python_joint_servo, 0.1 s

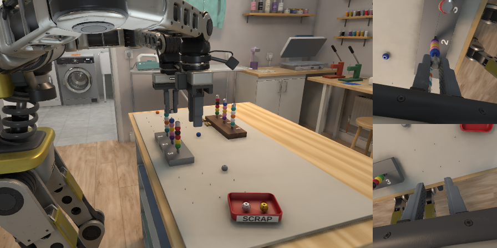R joints 115 57 -115 109 -79 82 51, 421 -259 1016, 1 0 -100, -5 -100 0, 30. L joints 92 11 -94 90 -88 86 169, 420 -19 973, 0 0 -100, -100 0 0, 15. Torso joints 439. Base. Camera 228 -818 1213, 28 90 -33, 96 -29 0
right.servo_j([2.006, 0.987, -2.009, 1.900, -1.372, 1.429, 0.897])
right.gripper.move(0.030)
left.servo_j([1.604, 0.193, -1.646, 1.574, -1.538, 1.501, 2.945])
left.gripper.move(0.015)
torso.move(0.439)
base.move(0.000, 0.000, 0.000)

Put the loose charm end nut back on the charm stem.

left.servo_j([1.599, 0.191, -1.649, 1.571, -1.542, 1.497, 2.944])
left.gripper.move(0.000)
